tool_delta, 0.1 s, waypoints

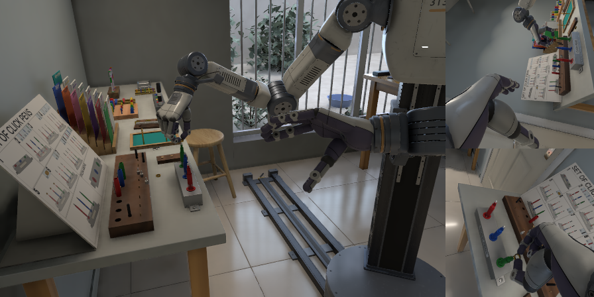R -136 343 865, 0 100 0, -54 0 -84, 3, tips 17 31 107, 19 54 108, 6 44 70, -10 41 62, -21 40 56. L 105 245 519, -83 52 -19, 47 49 -74, 96, tips 15 12 123, 21 -106 124, 4 -106 125, -13 -107 122, -28 -104 102. Base. Camera 453, -1 39 92, 100 4 0

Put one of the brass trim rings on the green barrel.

R501502504497507500499t500501499i500497498m500500500r500499501l500500500 L500499500500501500500 B500500500
